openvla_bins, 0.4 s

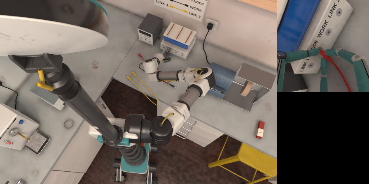R 217 -290 1547, 50 -43 75, -25 76 60, 13, tips 0 -15 199, 9 7 203, -10 9 203. Base. Camera 2282, -8 -38 -92

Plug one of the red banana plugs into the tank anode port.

130 126 129 128 128 128 15 128 128 128 128 128 128 128 128 128 128 128 128
